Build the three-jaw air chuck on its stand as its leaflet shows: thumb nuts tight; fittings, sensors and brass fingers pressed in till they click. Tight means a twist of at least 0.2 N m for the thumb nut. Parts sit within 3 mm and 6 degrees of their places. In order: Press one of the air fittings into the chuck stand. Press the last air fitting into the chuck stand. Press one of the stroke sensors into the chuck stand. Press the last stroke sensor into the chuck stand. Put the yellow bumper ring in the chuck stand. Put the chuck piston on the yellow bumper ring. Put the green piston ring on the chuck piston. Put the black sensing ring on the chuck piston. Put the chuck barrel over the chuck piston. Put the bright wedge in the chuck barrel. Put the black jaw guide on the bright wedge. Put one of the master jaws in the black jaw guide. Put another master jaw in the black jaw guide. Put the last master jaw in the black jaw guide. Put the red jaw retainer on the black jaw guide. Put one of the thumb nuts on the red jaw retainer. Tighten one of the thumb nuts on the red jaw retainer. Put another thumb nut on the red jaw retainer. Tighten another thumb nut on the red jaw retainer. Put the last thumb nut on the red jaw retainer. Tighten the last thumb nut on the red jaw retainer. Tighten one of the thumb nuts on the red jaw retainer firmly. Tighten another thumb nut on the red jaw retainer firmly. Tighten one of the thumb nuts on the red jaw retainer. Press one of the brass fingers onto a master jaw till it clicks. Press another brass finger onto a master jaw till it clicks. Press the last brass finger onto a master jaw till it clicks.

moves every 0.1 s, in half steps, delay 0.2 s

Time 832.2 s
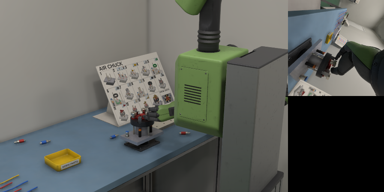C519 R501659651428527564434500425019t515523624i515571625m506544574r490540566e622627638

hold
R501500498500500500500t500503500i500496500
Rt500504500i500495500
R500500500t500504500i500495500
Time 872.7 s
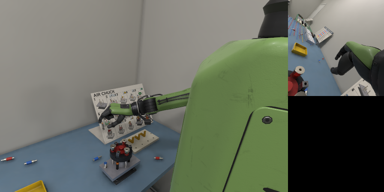C520 R467596411439579502423441476019t515523624i515571625m506543574r490540566e579544403

R527472504474480490500
R529470505475480488500
R530468503473480487500
R530464503474480485500
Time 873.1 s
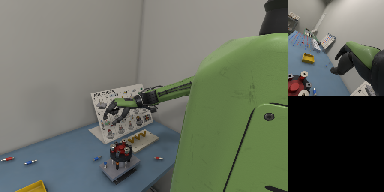C520 R472591411445581478423441476019t515523624i515571625m506543574r490540566e576534407

R530462503477480482500
R531462504478480481500
R532460502477482478500
R532458502477482478500
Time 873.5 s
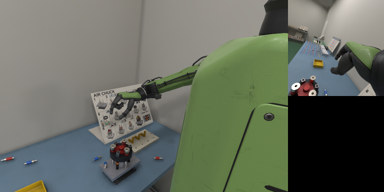C520 R480582411462580454419447475019t515523624i515571625m506543574r490540566e570522411

R532456502480484477500
R531454504481484475500
R531452504482484473500
R531450504482484473500
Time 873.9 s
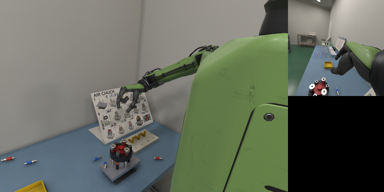C520 R488573412482577438414457472019t515523624i515571625m506543574r490540566e565514412

R530450501482484473500
R530448503483486472500
R528446502485486471500
R526446501485486471500
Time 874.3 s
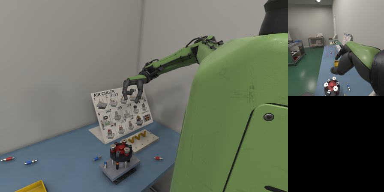C520 R495562412504569428410471467019t515523624i515571625m506543574r490540566e560506413

R526446501487486472500
R523448502489488472500
R519452502491490473500
R515460501492492479500
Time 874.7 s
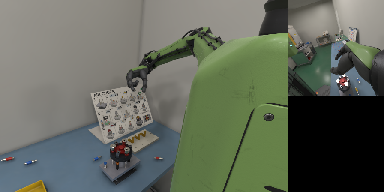C520 R501551413522561424409485461019t515523624i515571625m506543574r490540566e556501412

R513464502493492481500
R511472501496494485500
R507478499496494489500
R505488498
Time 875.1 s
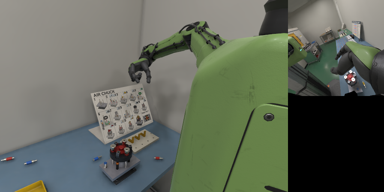C520 R504542414536552423410498456019t515523624i515571625m506543574r490540566e551496412

R503496499499500497500
R500500500
hold
B500500501
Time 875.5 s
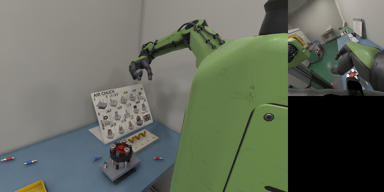C520 R505541413539550422410500455019t515523624i515571625m506543574r490540566e550496412

B500500511
B500500528
R496500498 B500500543
B500500546
B500500535
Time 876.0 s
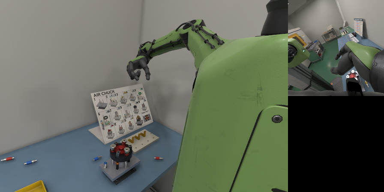C520 R499541411542550424413500451019t515523624i515571625m506543574r490540566e541496411

R501500498500498500500
R506500501
hold
hold
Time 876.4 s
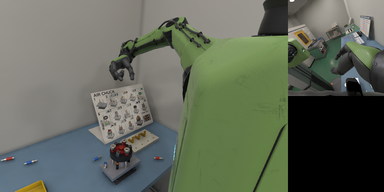C520 R487541406549550429418500443019t515523624i515571625m506543574r490540566e532495411

hold
hold
hold
hold
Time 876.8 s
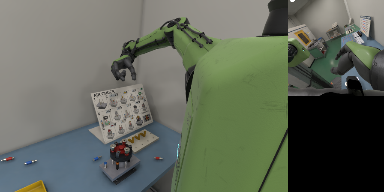C520 R488541407549550428417500444019t515523624i515571625m506543574r490540566e533495411

hold
hold
hold
R498502499
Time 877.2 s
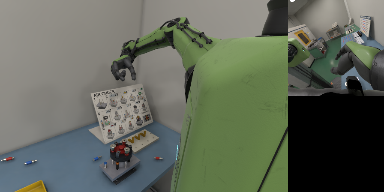C520 R489541407549550428417500444019t515523624i515571625m506543574r490540566e533495411

R500508500e500510500
R500518500e500520500
R500528500e500528500
R500536500e500534500
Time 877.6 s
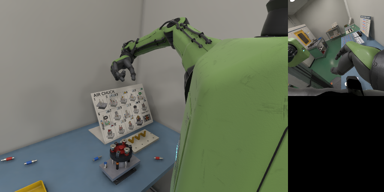C520 R488541407549550429417500444019t515523624i515571625m506543574r490540566e533496411

R498544499e500542500
R498552499e500546500
R500552500e498548499
R500548500e500546500
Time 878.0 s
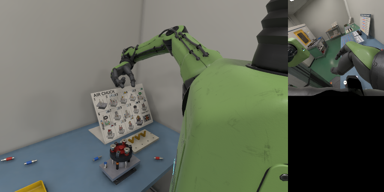C520 R488551407549550429417500444019t515523624i515571625m506543574r490540566e533506411

R500546500e500544500
R498546499e500544500
R498546499e500544500
R500544500e500544500
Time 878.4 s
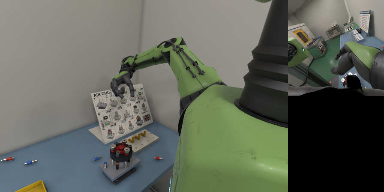C520 R489560407549550429417500444019t515523624i515571625m506543574r490540566e533514411

R500544500e500544500
R500544500e500544500
R498542499e500544500
R498542499e500544500
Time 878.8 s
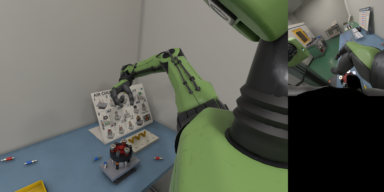C520 R489571407549550429417500444019t515523624i515571625m506543574r490540566e533526411

R498544499e500544500
R500546500e500544500
R500544500e500544500
R500546500e500544500
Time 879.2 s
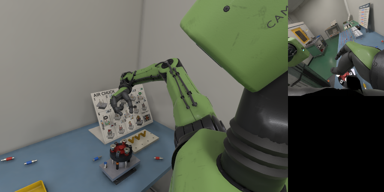C520 R488579407549550429417500444019t515523624i515571625m506543574r490540566e533533411

R500544500e500544500
R500542500e500542500
R498542499e500542500
R498544499e500544500
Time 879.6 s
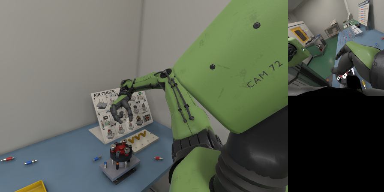C520 R489590407549550429417500444019t515523624i515571625m506543574r490540566e533545411

R500544500e500544500
R500542500e500542500
R500540500e500540500
R498534499e500538500
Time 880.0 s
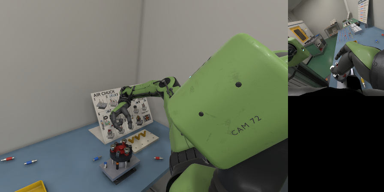C520 R489599407549550429417500444019t515523624i515571625m506543574r490540566e533554411

R498524499e503532499
R500514500e501520498
R500506500
hold
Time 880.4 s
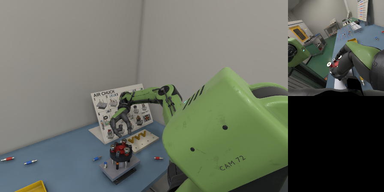C520 R488606407549550428417500444019t515523624i515571625m506543574r490540566e533561411

hold
hold
R500502500
R499504497
R499504497500502500500
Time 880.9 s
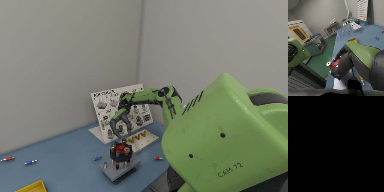C520 R488606407549550428417500444019t515523624i515571625m506543574r490540566e533561411

hold
R500500500
hold
hold
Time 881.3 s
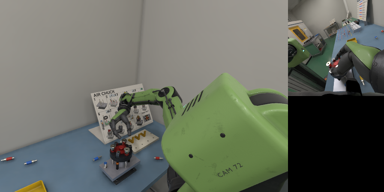C520 R488607407548550428417500444019t515523624i515571625m506543574r490540566e533561411

R499516502500504500500
R500532504500510500500
R500536504500510500500
R499530502500508500500
R500518500
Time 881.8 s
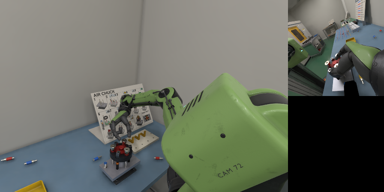C520 R488611407545550426415500448019t515523624i515571625m506543574r490540566e535564412

hold
hold
hold
R499498497504490502500
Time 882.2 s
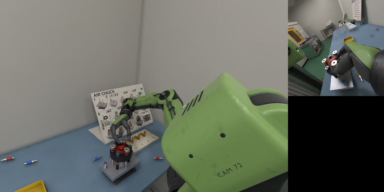C520 R488614407543550425413500450019t515523624i515571625m506543574r490540566e535565412

R498498495506480505500
R495498496508474506500
R495498496508474506500
R497500496505474503500
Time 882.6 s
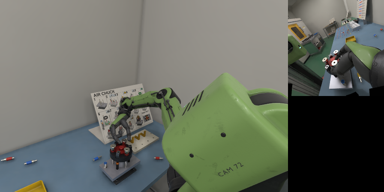C520 R488614407550554432420500440019t515523624i515571625m506543574r490540566e530562411

R497500496504472502500
R497500496502472501500
R497500496500474500500
R499500497498484499500
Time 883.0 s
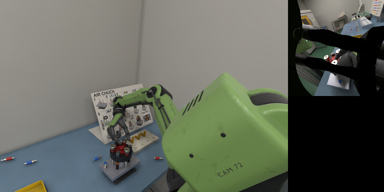C520 R488614407560557444431500427019t515523624i515571625m506543574r490540566e522560409

hold
hold
Rt500503500i500497500
Rt500504500i500496500
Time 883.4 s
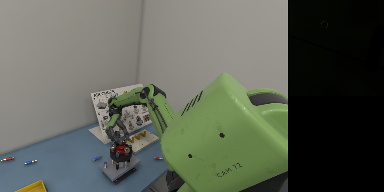C520 R488614407565556449439500421019t515523624i515571625m506543574r490540566e515559407

Ri500496500
Rt500503500i500496500
Rt500503500i500496500
Rt500503500i500496500
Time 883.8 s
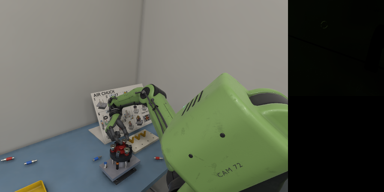C520 R488614407565556449439500421014t515527624i515568625m506543574r490540566e516559407

Rt500503500i499500500
Rt500499500i500499500
Rt501515496i502483495m500500499r500500499
Rt503531487i506467486m500500497r500500497
Rt505542478i508458476
Rm500500497r500500497
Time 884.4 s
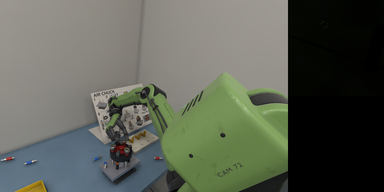C520 R488614407565556449439500421009t515530624i515564625m506543574r490540565e516559407

Rt506541478i509459476m500500497r500500497
Rm500500497
Rm500500497r500500497
hold
